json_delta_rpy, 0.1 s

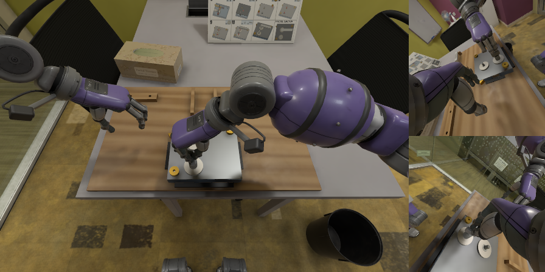R 364 30 848, 0 0 -100, -4 100 0, 0, tips 15 41 124, 24 50 126, 6 50 125, -10 40 66. L 438 200 870, 0 0 -100, -26 97 0, 59, tips 15 -10 125, 24 -84 125, 7 -84 125, -10 -40 66. Base. Head 0 58. Camera 170 0 1246, 53 0 -85, 0 -100 0

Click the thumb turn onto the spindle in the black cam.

{"right": {"position": {"x": 0.0, "y": 0.0, "z": -3.5}, "thumb": {"thumb_x": 0.4, "thumb_y": 3.9, "thumb_z": -1.9}, "index": {"index_x": -0.5, "index_y": -1.8, "index_z": -0.9}, "middle": {"middle_x": -0.1, "middle_y": -1.9, "middle_z": -1.0}, "ring": {"ring_x": 0.0, "ring_y": 0.0, "ring_z": -1.0}}}
